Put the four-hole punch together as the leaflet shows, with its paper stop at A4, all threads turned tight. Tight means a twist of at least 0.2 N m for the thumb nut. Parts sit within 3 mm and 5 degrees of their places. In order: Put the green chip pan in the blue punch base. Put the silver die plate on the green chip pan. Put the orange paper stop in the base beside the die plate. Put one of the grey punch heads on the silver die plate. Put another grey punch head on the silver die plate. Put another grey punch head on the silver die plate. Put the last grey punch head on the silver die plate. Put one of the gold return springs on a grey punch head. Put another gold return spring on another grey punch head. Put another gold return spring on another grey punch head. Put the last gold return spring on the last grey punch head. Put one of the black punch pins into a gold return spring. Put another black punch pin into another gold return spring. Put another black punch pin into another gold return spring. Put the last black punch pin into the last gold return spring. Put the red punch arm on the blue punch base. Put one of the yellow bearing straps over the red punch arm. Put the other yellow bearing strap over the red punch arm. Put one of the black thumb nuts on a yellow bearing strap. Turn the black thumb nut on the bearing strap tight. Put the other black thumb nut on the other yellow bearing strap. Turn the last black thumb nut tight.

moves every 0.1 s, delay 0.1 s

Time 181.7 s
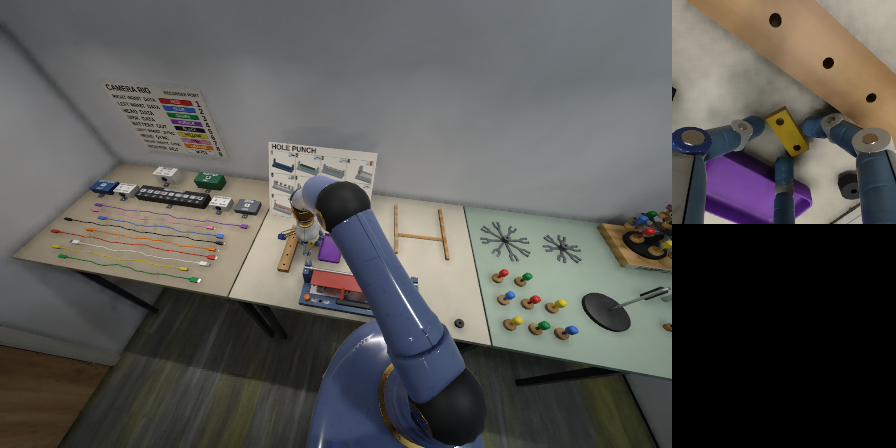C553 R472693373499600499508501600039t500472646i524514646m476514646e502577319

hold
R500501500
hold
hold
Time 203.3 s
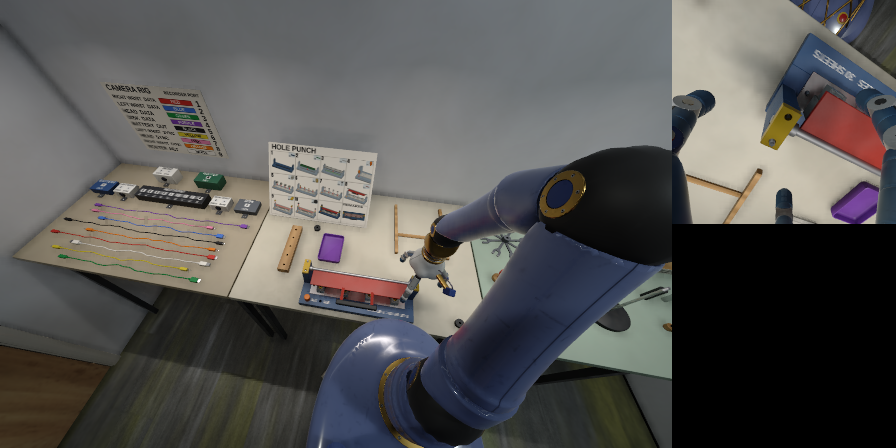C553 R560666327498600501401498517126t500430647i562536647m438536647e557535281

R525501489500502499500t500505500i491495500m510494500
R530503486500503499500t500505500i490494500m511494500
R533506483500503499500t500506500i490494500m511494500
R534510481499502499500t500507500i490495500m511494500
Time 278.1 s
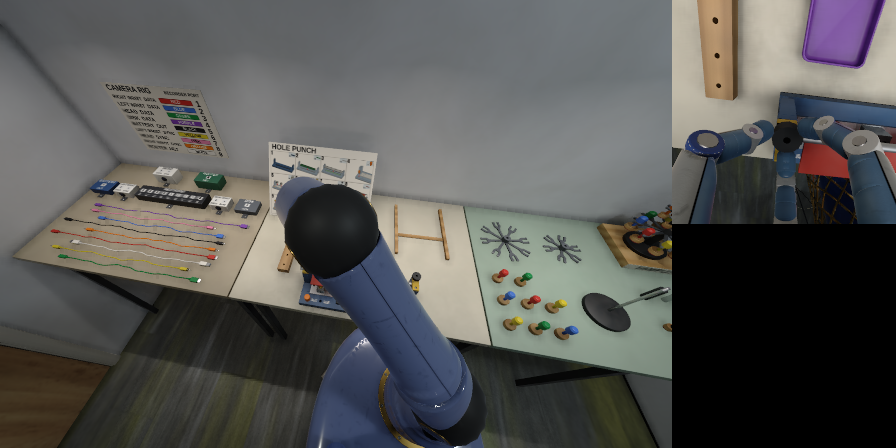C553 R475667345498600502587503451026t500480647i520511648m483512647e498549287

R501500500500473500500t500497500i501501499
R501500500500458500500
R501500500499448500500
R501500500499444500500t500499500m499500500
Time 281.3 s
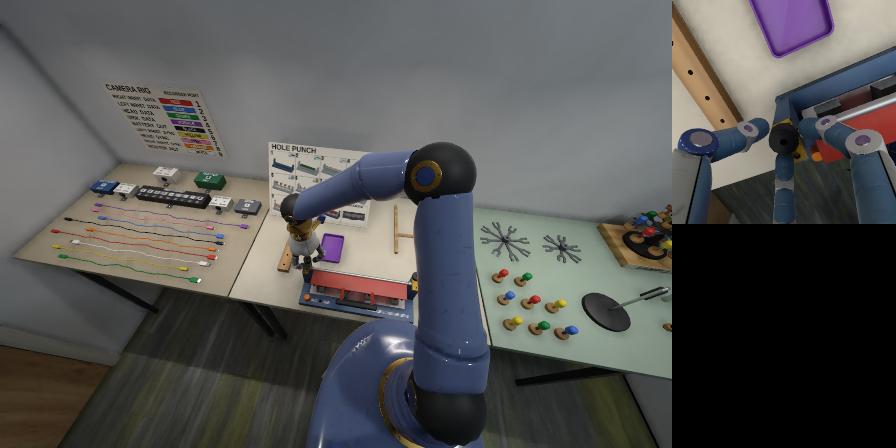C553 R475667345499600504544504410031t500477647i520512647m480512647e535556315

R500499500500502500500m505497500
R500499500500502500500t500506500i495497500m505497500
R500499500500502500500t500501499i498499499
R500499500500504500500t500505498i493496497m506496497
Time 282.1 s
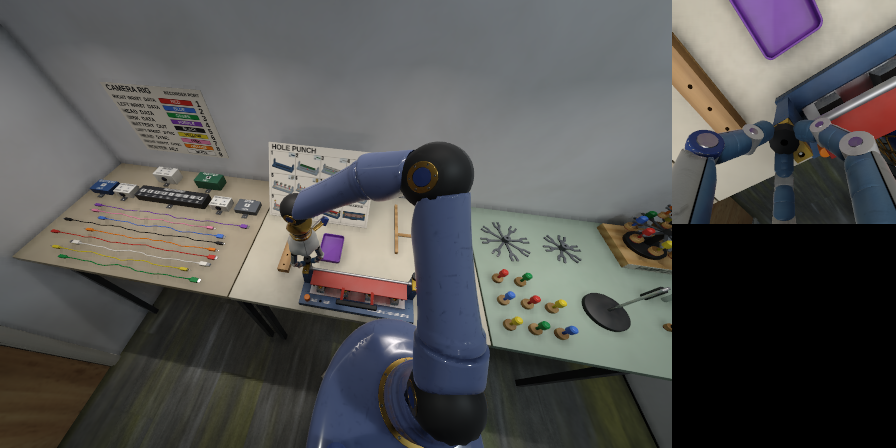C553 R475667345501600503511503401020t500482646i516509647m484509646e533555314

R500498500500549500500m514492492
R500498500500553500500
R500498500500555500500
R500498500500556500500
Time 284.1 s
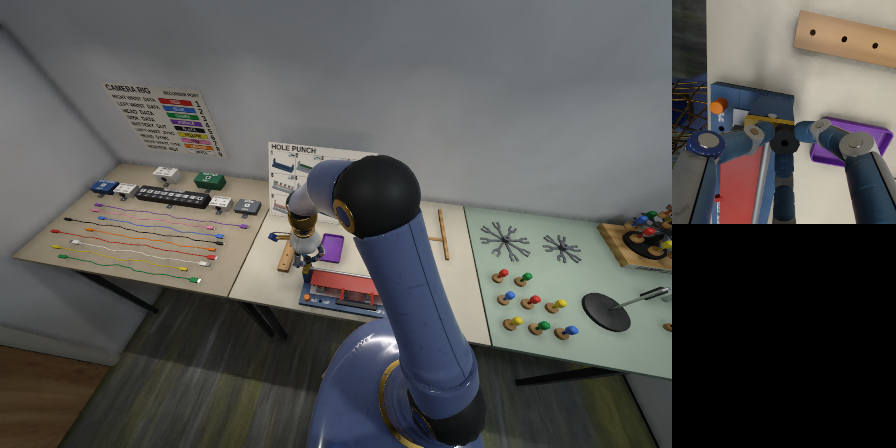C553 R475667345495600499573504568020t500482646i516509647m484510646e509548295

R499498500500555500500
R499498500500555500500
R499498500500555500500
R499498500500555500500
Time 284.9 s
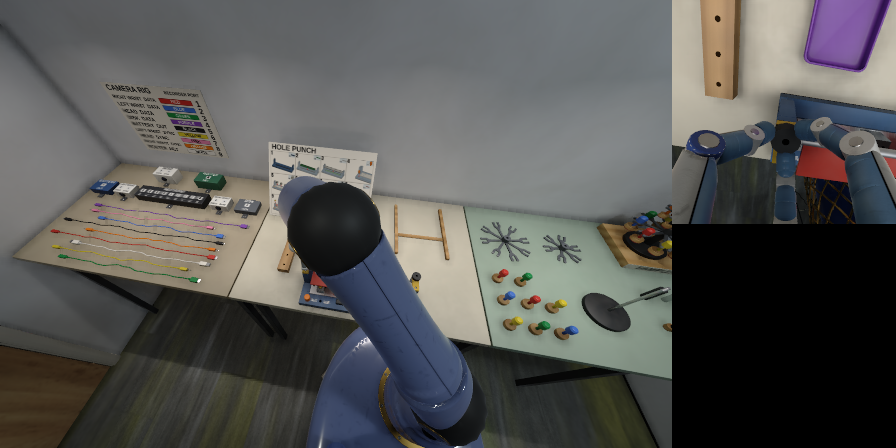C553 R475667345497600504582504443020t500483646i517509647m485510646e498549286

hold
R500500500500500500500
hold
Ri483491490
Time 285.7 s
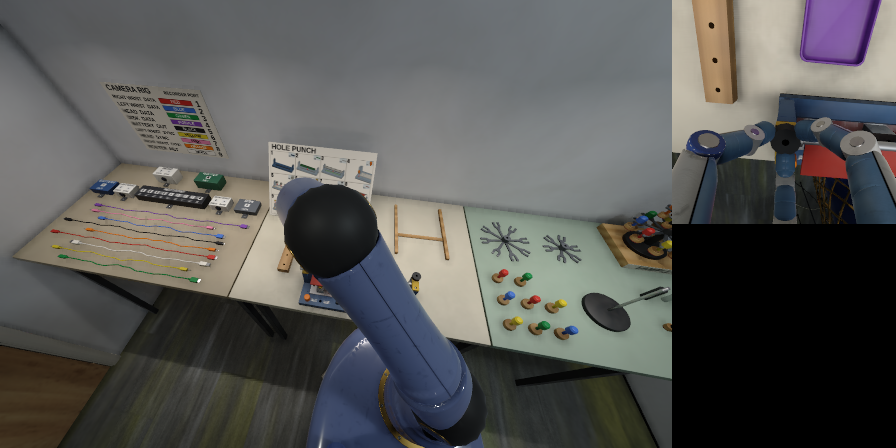C553 R475667345497600504582505443021t500482646i517510647m485511647e498549286

R499497500500496499500i501500500m499500500
R500498500500495499500t500498500i501500500m499500500
R501500500500490500500t500497500i501500499m499501500
R501500500500482500500t500497500i502500499m498501499
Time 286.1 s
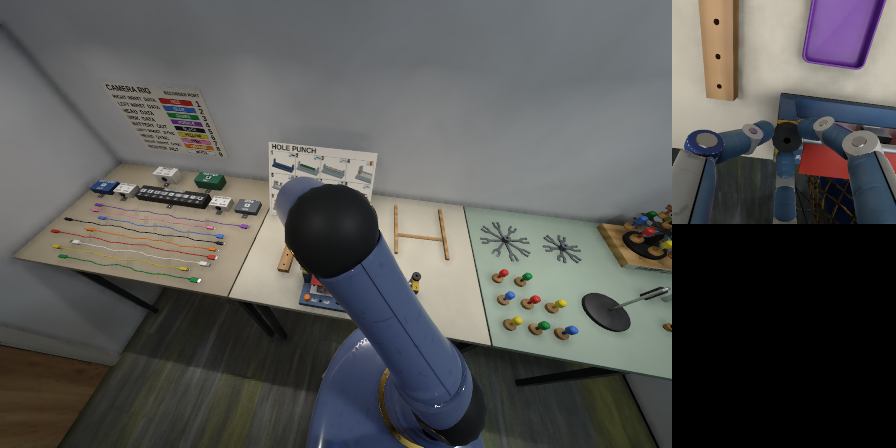C553 R475667345497600504588504453026t500480646i519512647m483511647e498549287

R501500500499469500500m498502499
R500500500499455500500
R501500500500447500500m499501500
R501500500500445500500t500499500m499500500
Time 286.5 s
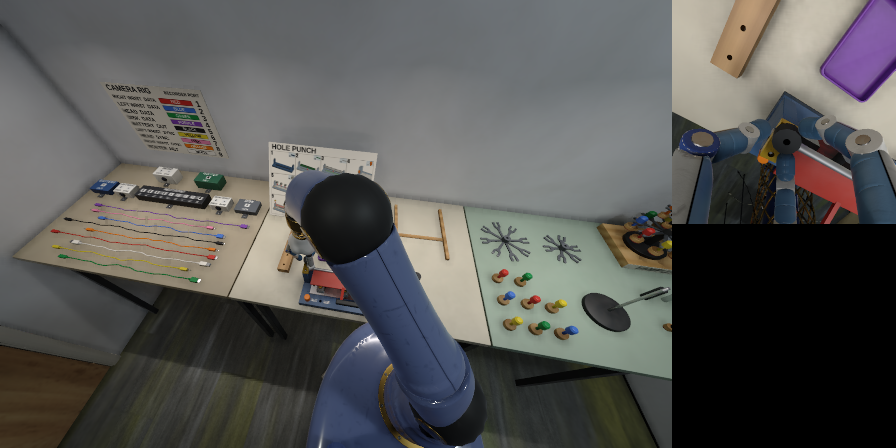C553 R475667345496600501598504518029t500478646i521511647m481513646e503548291

R501500500499444500500m499499501
R500500500499444500500
R500500501499444500500t500499500
R500499500499445500500
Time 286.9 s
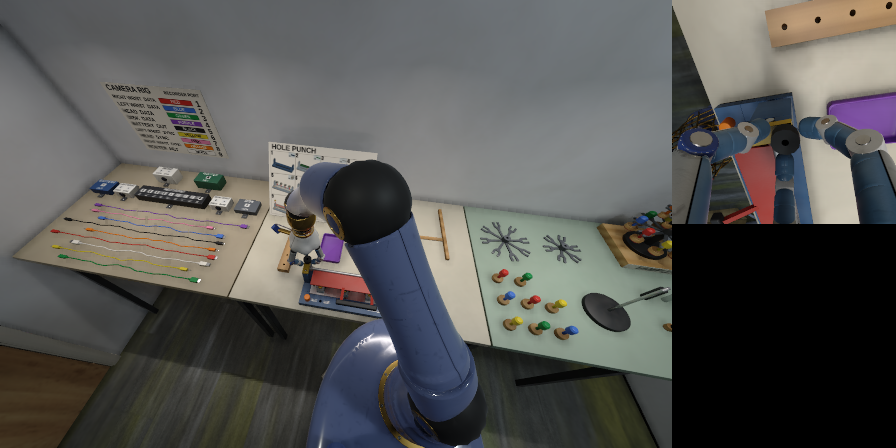C553 R475667345497600497553504585031t500477646i521511647m480512647e509548296

R501500500499445500500
R500500500499444501500
R500500500499444500500
R500500500500445500500
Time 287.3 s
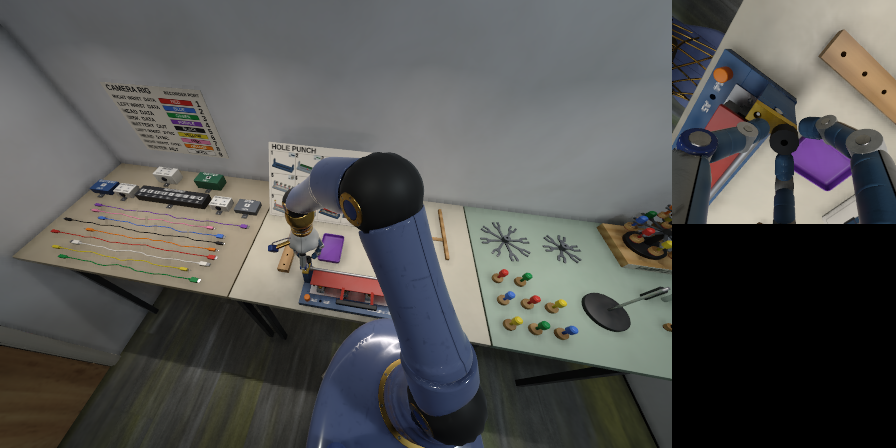C553 R475667345500600495473505596031t500477646i521511647m480512647e513549300

R500500500500445500500
R500500500499444500500
R500500500499444500500
R500500500499444500500
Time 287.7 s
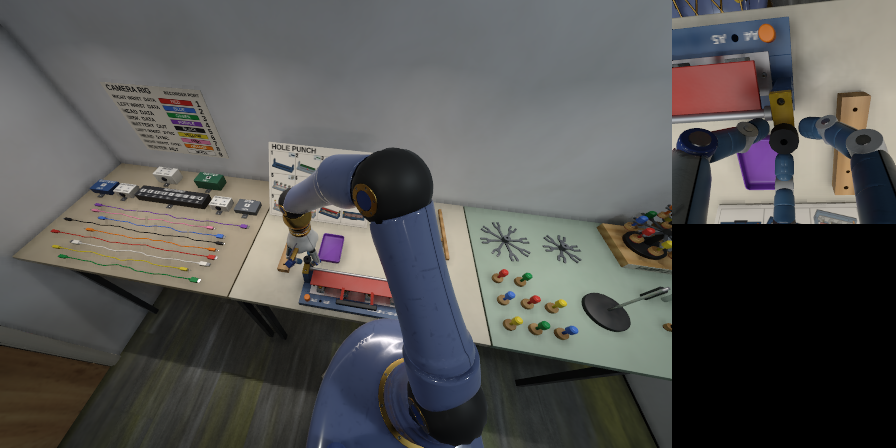C553 R475667345503600497411505545031t500477646i521511647m480512647e517550304

R500500500499444500500
R500500500499445500500
R500500500500445500500
R500500499500444500500
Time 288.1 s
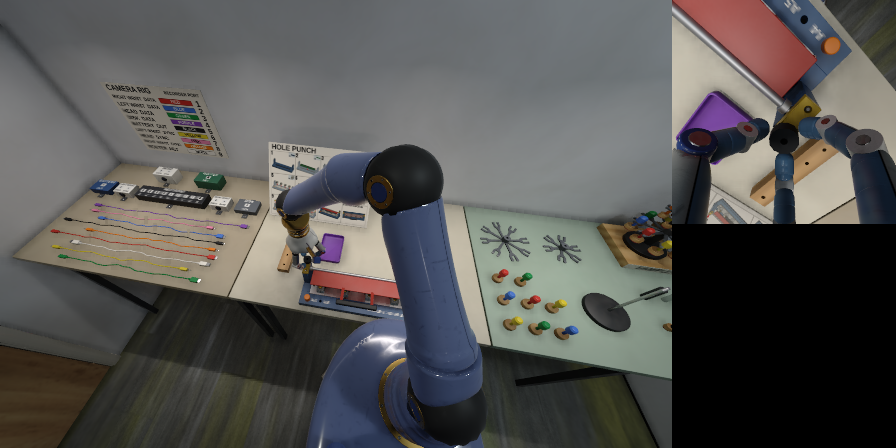C553 R475667345505600500403504475031t500477646i521511647m480512647e521551307

R500500499499444500500
R501500500499445499500
R501500500500445500500
R500500499500445500500
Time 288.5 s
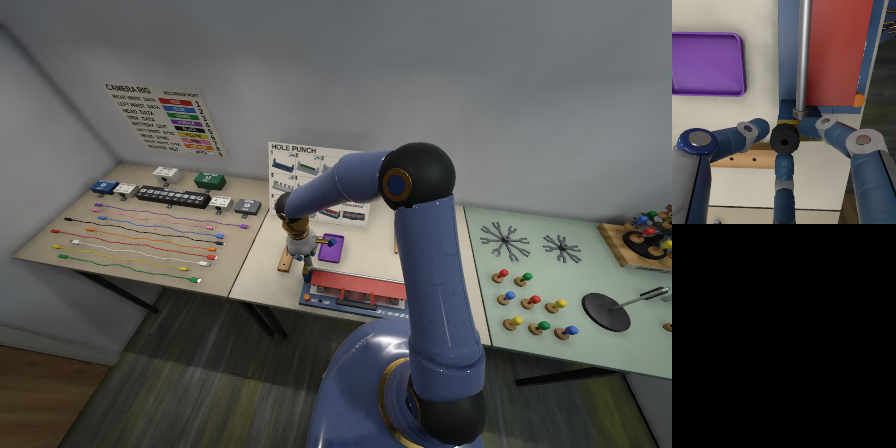C553 R475667345504600503454504412031t500477646i521511647m480512647e527553310

R501500499499444500500
R500500500499445500500
R500500501499459500500
R500500500500481500500
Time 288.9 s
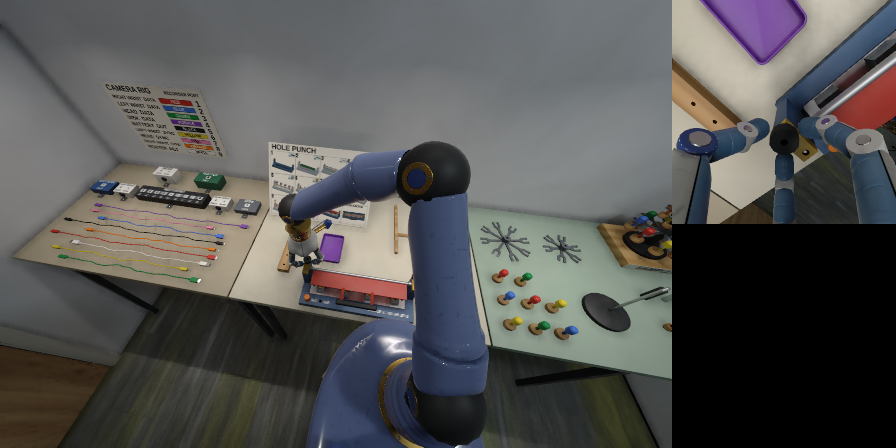C553 R475667345501600504526504404031t500477646i521511647m480512647e533555314

hold
R501500499500500500500
R501500500
Ri499500500m501499500
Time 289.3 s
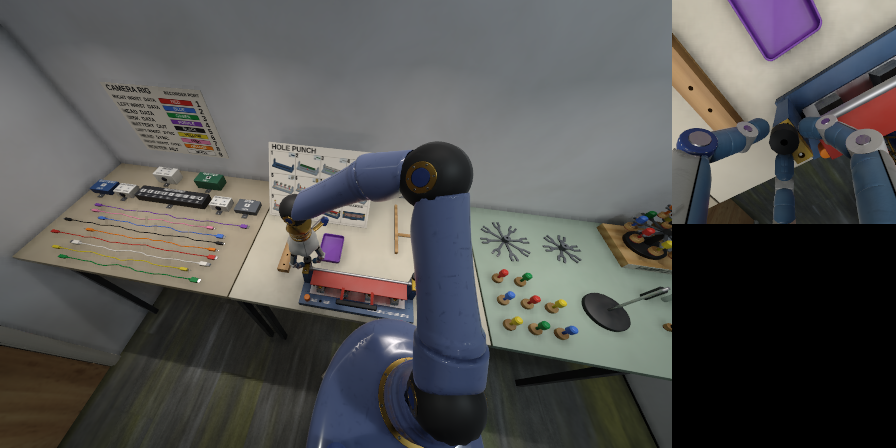C553 R475667345500600504530504405031t500477646i521511647m480512647e533555314

R500499500t500504501i495497500m505497500
R500498499500502500500
Rt500505500i495497499m505497499
R500499500500502500500t500506499i494497499m501499499
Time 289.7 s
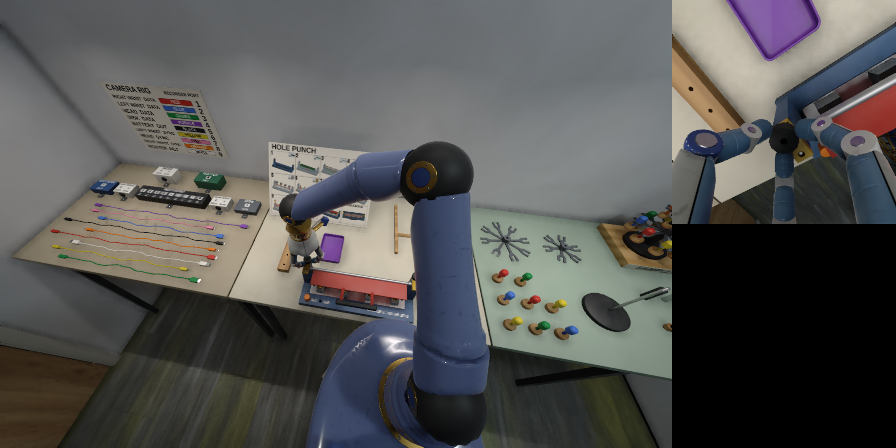C553 R475666345501600504529504404024t500480647i517509647m483510648e533555314

R500500500500505500500t500505498i493497497m507496497
R500500500500509500500t500511495i485492492m516491492
R500499500500519500500t500513493i483491490m518489490
R500499500500532500500t500512494i484491491
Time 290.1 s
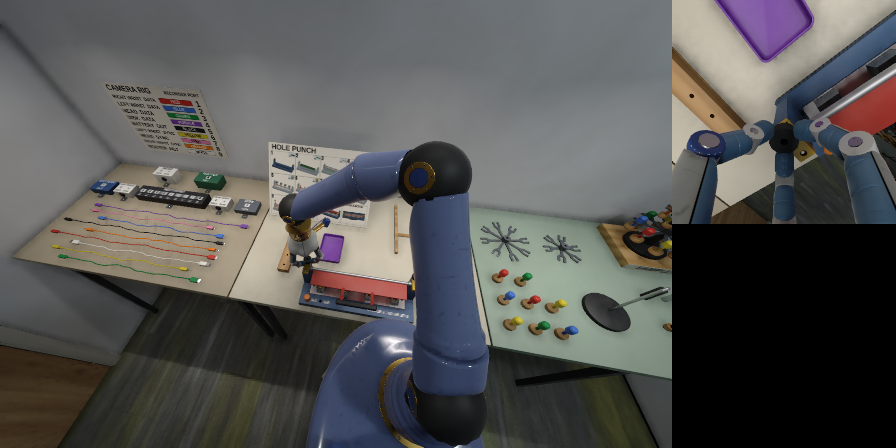C553 R475667345502600504507504400020t500482646i516509647m484509647e532554313

R500499500500542500500m516490491
R500498500500549500500t500513494i482490490m518489490
R500498500500552500500t500515492i480490488m520489488
R500498500500552500500t500517491i478488486m522488486
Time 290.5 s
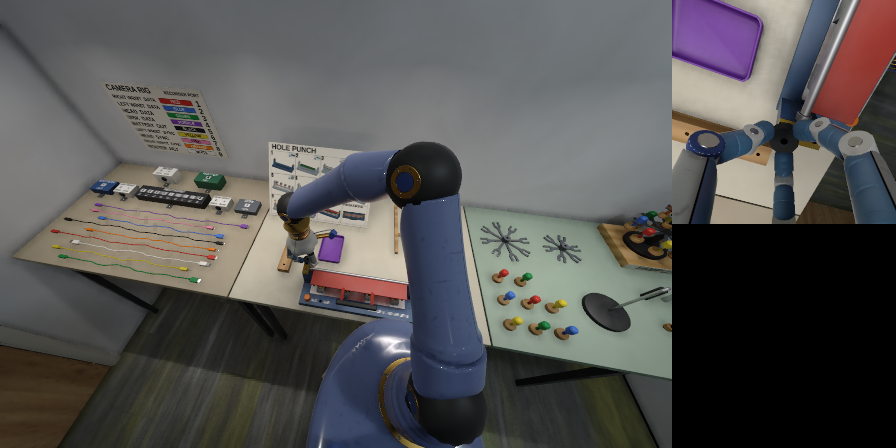C553 R475667345504600501439503421020t500482646i516508647m484509647e527553310

R500498500500552500500
R500498500500552500500
R500498499500552500500
R500498499500552500500
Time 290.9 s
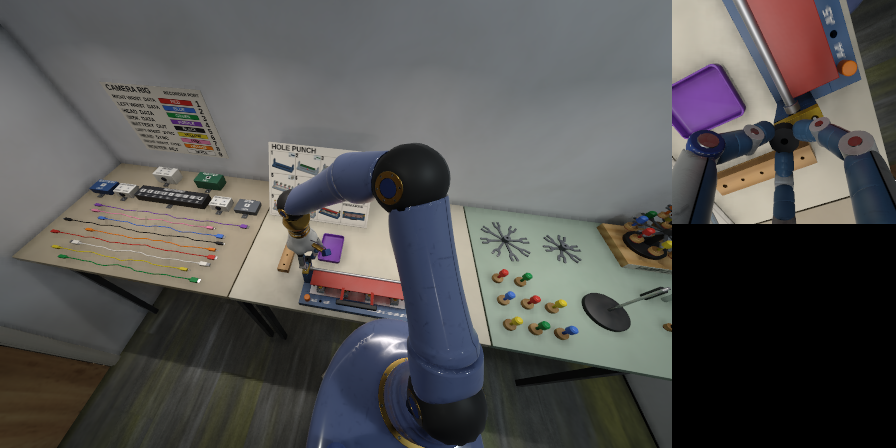C553 R475667345503600498403503476020t500482646i516508647m485509646e522552307

R500498499500553500500
R500498499500553500500
R500497499499552500500
R500497499499552500500
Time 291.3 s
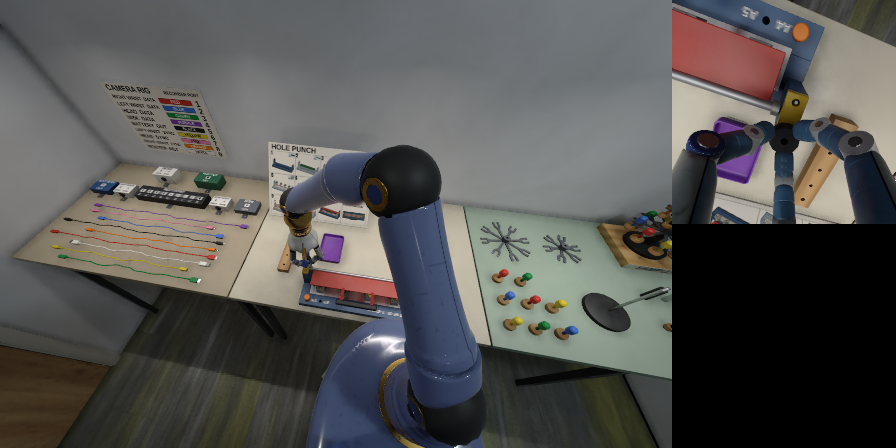C553 R475667345501600495415503552020t500482646i516508647m484509647e518550305

R500498499500552500500
R499497499500552500500
R499497499500544500500
R499497499500532500500
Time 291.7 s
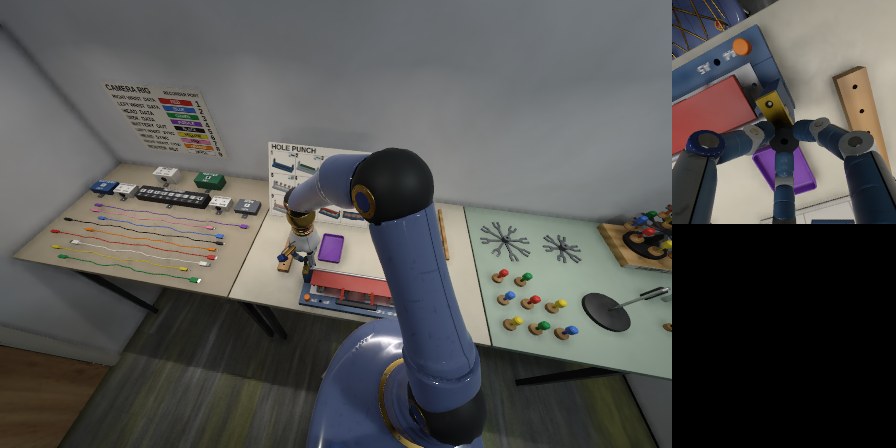C553 R475667345497600495471504596020t500482646i516508647m485509646e515549301

R499497499500523500500
R499497499500521500500t500516492i477489486m521487487
R499497499500520500500
R499497499500520500500
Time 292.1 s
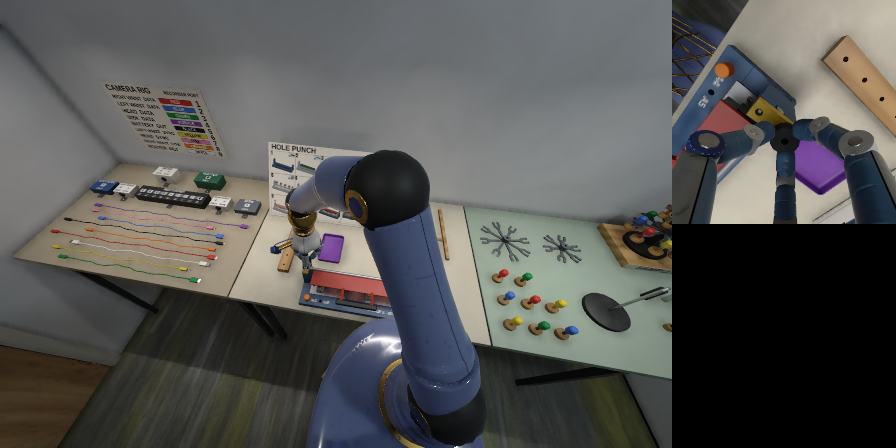C553 R475667345496600496508505600020t500482646i517507647m486511646e513549299

R498497500500520500500i476491486m520485487
R499497500500521501500
R499497499500521501500i476493486m519483486
R500497499500520500500i476495487m519481486
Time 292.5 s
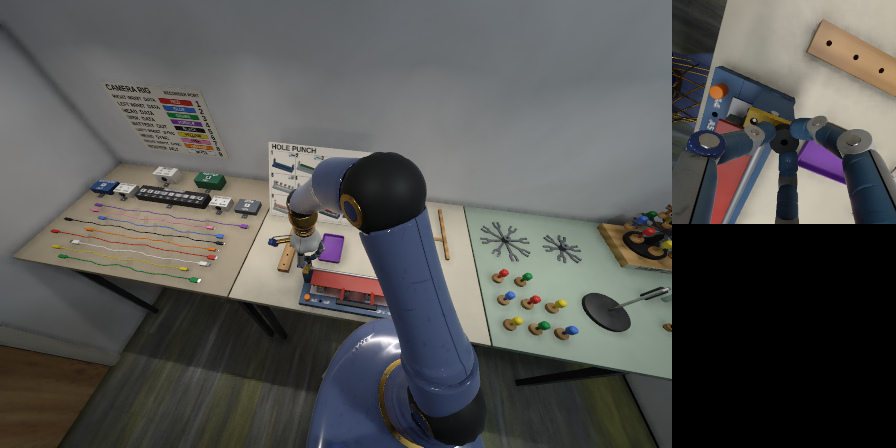C553 R475667345494600497534505594019t500483646i517505646m487514647e512548298

R500497500500520500500
R500497500500521500500i474496486m517478486
R500497500500521500500
R500497499500520500500i474498486m516476486
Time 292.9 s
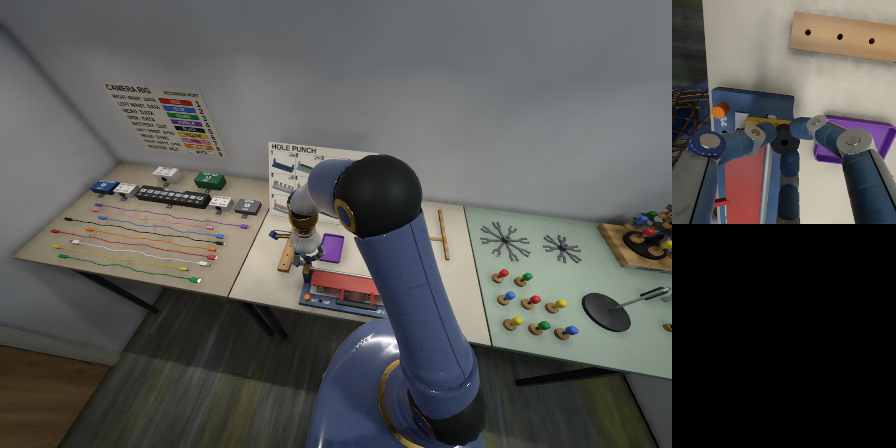C553 R475667345494600498563505577019t500484646i516504646m487514647e510548296

R500497499500517500500
R500497499500512500500i473500486m515475486
R500497499500508500500
R500497499500507500500
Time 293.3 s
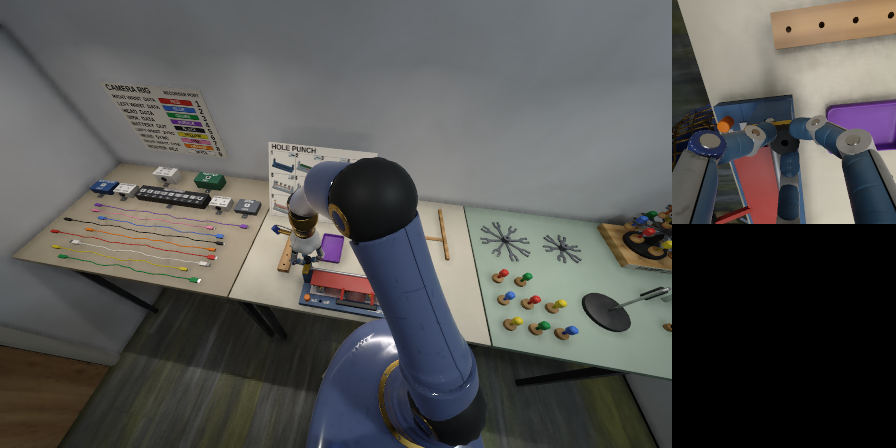C553 R475667345494600499575505566019t500484646i516505646m487514647e509548295

R500497499500508500500t501514493i472501486m514473486
R500497499500508500500
R500497499500508500500t501514493i472503486m514472485
R500497499500508500500
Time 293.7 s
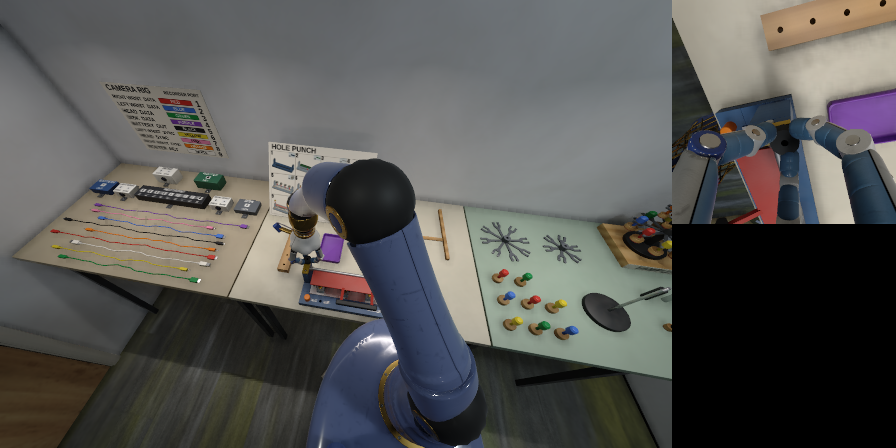C553 R475667345494600499581505559019t500484646i516505646m487514647e508548294

R500497499500507500500
R500499499500498500500
hold
hold
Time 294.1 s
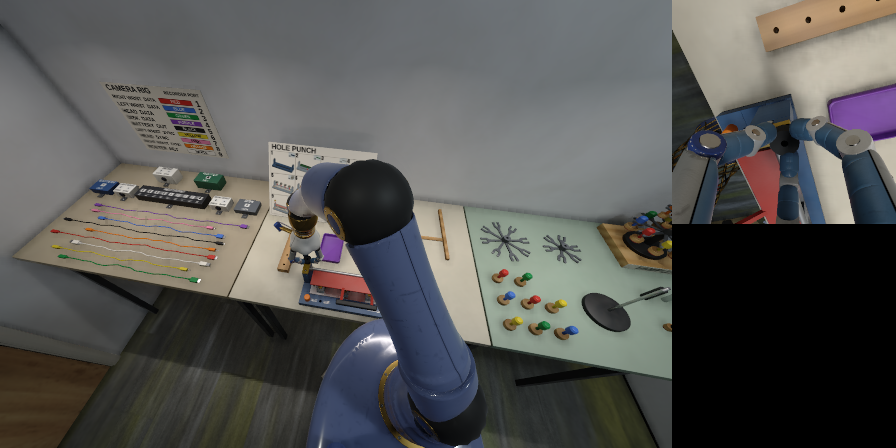C553 R475667345494600499581505558019t500484646i516505646m486514647e508548294

R500499499
hold
Rt501509496i483498492m512483491
R500499499500500500500t500501499i497500499m502497499
Rt500499500i501501500m499500500
Rt500498500i501502500m498500500
R501497499t500498500i501502500m498499500
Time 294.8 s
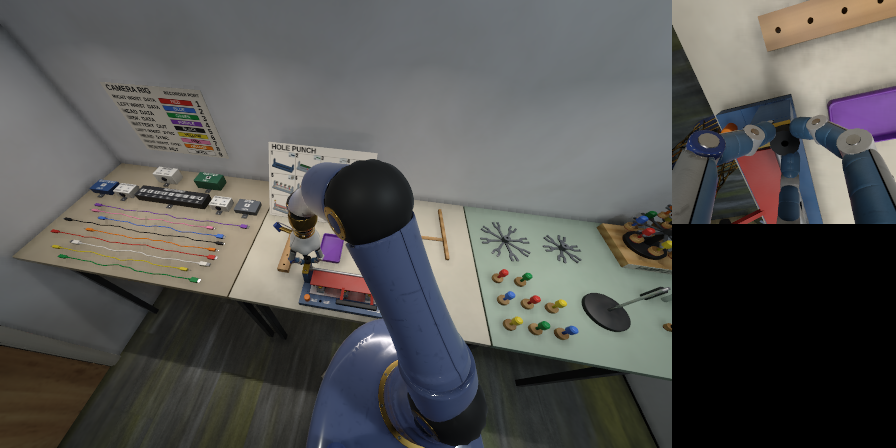C553 R475667345494600499581505558023t500482646i518506647m485516647e508548294

R501493500t500497500i501502500m498499500
R501487500t500496500i503504499m496500499
R500477500i503505500m496499500
R500469500t500497500i502504500m497498499
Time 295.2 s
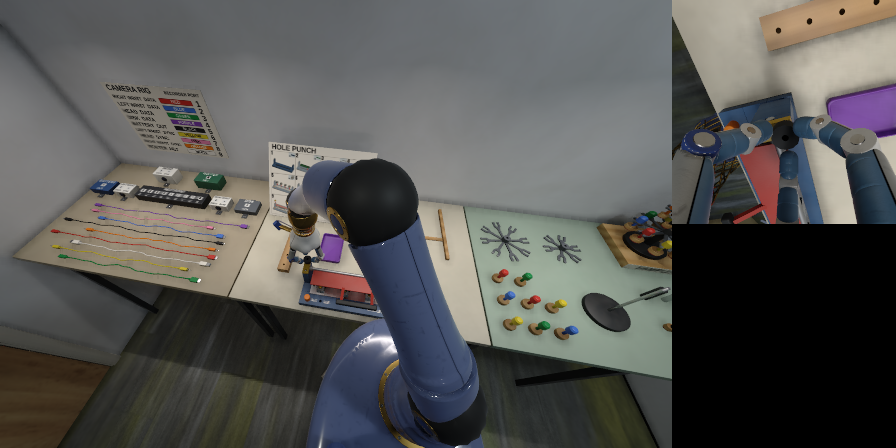C553 R475663345494600499581505558028t500479646i520508646m482515647e510545292

R500464500t500498501m498497500
R500463500
R500464500
R500469500
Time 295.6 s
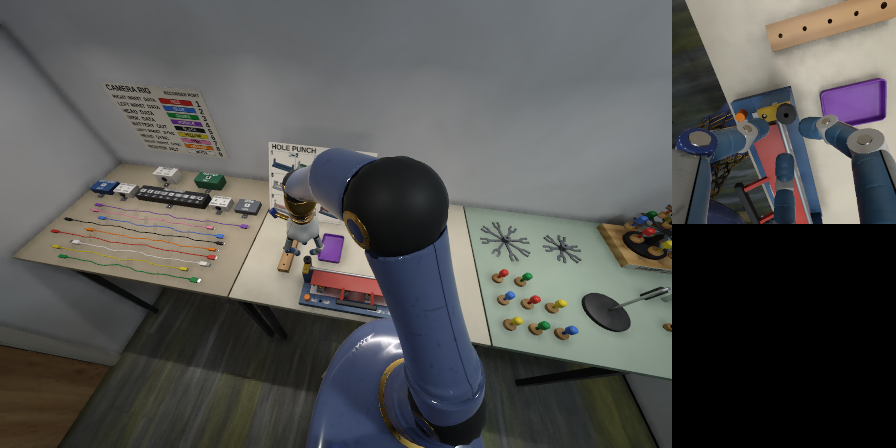C553 R475646345494600500581505558032t500476647i521511646m479512647e514540286

R501479499
R500488500
R500495500
hold
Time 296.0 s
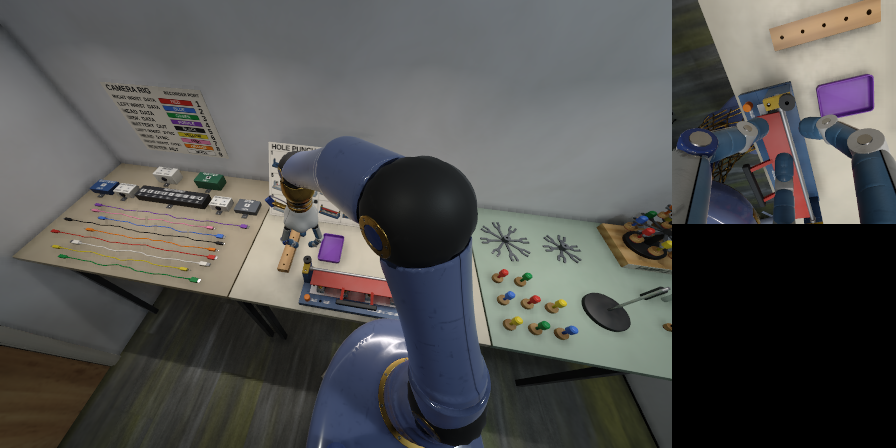C553 R475639345494600499581505558032t500476647i521511646m479512647e516539284

hold
hold
hold
hold
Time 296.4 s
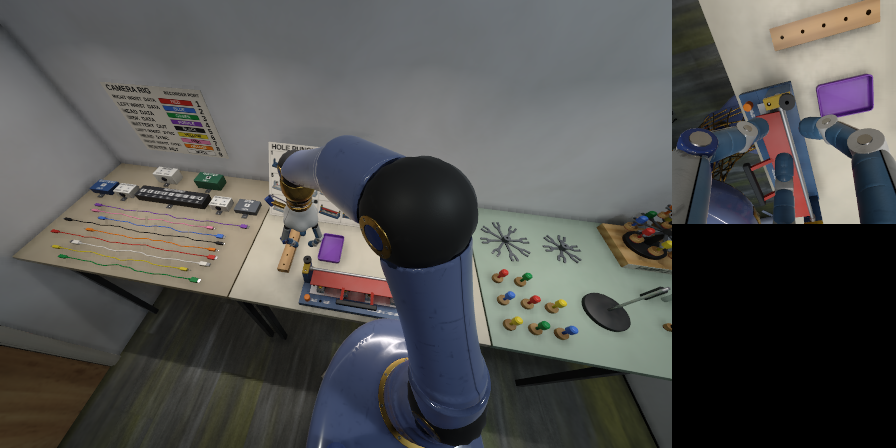C553 R475639345494600499581505558032t500476647i521511646m479512647e516539284

hold
R500499500
hold
hold
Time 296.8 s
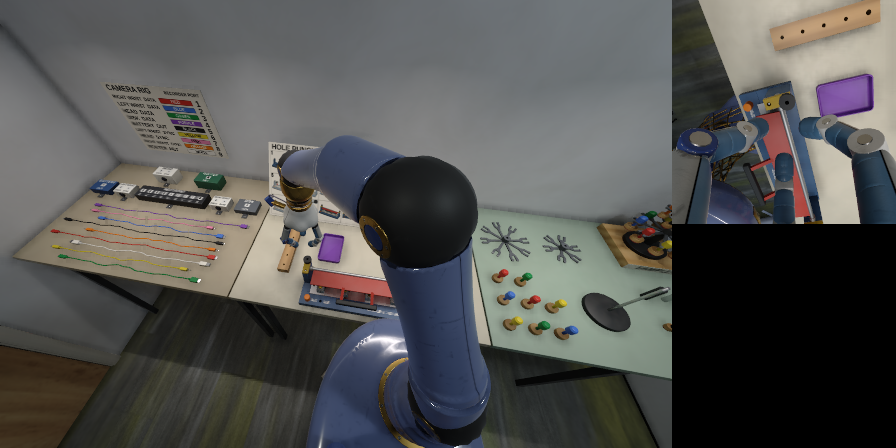C553 R475639345494600499581505558032t500476647i521511646m479512647e516539284

done
